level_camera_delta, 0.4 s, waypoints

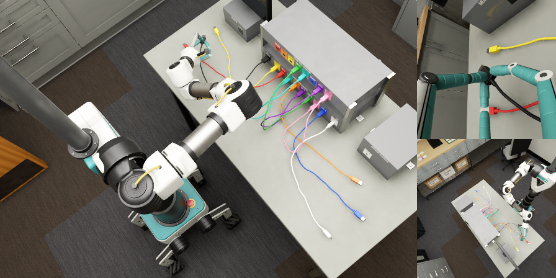R -237 1345 982, 20 52 83, -13 85 -50, 9, tips 0 -4 195, 14 4 198, -13 3 198. Base. Camera 1428, -14 92 37, 99 15 0

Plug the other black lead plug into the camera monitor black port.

R591509518495562501501t500506498i472492489m528493489 B500500500
